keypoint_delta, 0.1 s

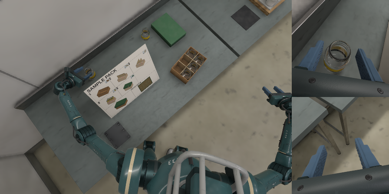R 722 951 259, -1 65 76, 100 -2 3, 55. L -377 1021 390, 44 57 69, 84 -1 -54, 62. Base. Camera 1121, 0 98 21, 100 0 0

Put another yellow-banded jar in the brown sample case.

R500500500 L507510511500500500500500500 B500500500
